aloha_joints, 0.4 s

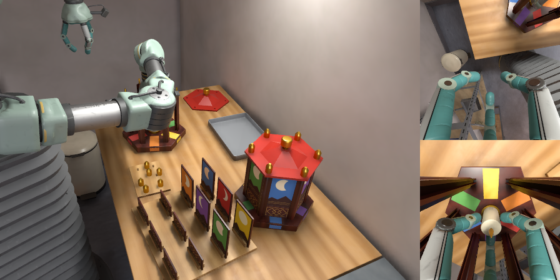R joints 78 13 -77 79 -144 120 28, 550 -36 79, 0 0 -100, -100 9 0, 41, tips 0 -26 146, 25 16 146, -25 15 146. L joints 114 45 -92 107 -112 122 -69, 451 222 283, 0 0 -100, 0 -100 0, 43, tips 0 30 147, 25 -15 147, -25 -15 147. Torso joints 352. Base. Camera 10 -865 713, 57 57 -60, 73 -68 4
[1.988, 0.781, -1.612, 1.866, -1.954, 2.137, -1.203, 0.31, 0.000, 0.030, 0.147, 0.025, -0.015, 0.147, -0.025, -0.015, 0.147, 1.366, 0.234, -1.349, 1.386, -2.518, 2.092, 0.494, 0.29, 0.000, -0.026, 0.146, 0.025, 0.016, 0.146, -0.025, 0.015, 0.146, 0.352, 0.000, 0.000, 0.000]

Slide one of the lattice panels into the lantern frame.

[1.988, 0.781, -1.612, 1.866, -1.954, 2.137, -1.203, 0.31, 0.000, 0.030, 0.147, 0.026, -0.015, 0.147, -0.026, -0.015, 0.147, 1.379, 0.234, -1.349, 1.385, -2.511, 2.101, 0.489, 0.33, 0.000, -0.031, 0.147, 0.028, 0.016, 0.146, -0.028, 0.016, 0.146, 0.352, 0.000, 0.000, 0.000]
